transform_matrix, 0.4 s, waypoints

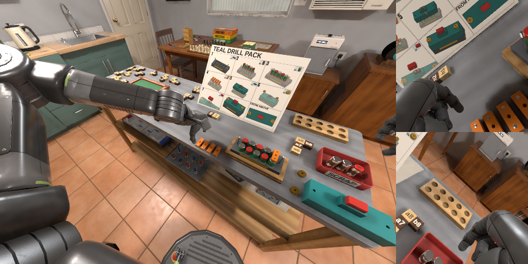R 458 -335 151, 0 0 -100, 98 -17 0, 21, tips 15 21 124, 15 73 126, 7 43 74, -10 40 66, -21 39 60. L 469 143 22, 0 0 -100, -95 30 0, 38, tips 15 -10 124, 15 -83 125, 6 -43 74, -10 -40 66, -21 -39 60. Base. Head 18 40. Camera 134 25 418, 64 24 -73, 31 -95 -4
right matrix: 0.174 0.985 0.003 0.458 0.985 -0.174 0.005 -0.335 0.005 0.002 -1.000 0.151; gripper: 0.021; thumb: 0.015 0.021 0.124; index: 0.015 0.073 0.126; middle: 0.007 0.043 0.074; ring: -0.010 0.040 0.066; little: -0.021 0.039 0.060
left matrix: -0.300 -0.954 0.001 0.469 -0.954 0.300 -0.004 0.143 0.004 -0.002 -1.000 0.022; gripper: 0.038; thumb: 0.015 -0.010 0.124; index: 0.015 -0.083 0.125; middle: 0.006 -0.043 0.074; ring: -0.010 -0.040 0.066; little: -0.021 -0.039 0.060
base: 0.000 0.000 0.000
head: 0.314 0.700

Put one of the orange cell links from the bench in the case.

right matrix: 0.174 0.985 0.004 0.458 0.985 -0.174 0.005 -0.335 0.006 0.003 -1.000 0.151; middle: 0.006 0.044 0.074; ring: -0.010 0.040 0.065
left matrix: -0.274 -0.962 -0.001 0.469 -0.962 0.274 -0.002 0.142 0.002 0.000 -1.000 -0.019; middle: 0.006 -0.043 0.075
